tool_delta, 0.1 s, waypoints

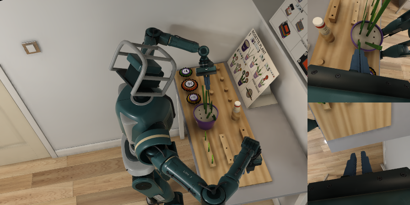R 275 1389 727, 0 100 0, 99 0 14, 13. L 163 1415 1276, 6 74 -67, -100 0 -10, 0. Base. Camera 1609, -8 76 64, 99 10 0

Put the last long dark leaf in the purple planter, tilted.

R500501499500501500500 L499501510501500500499 B500500500
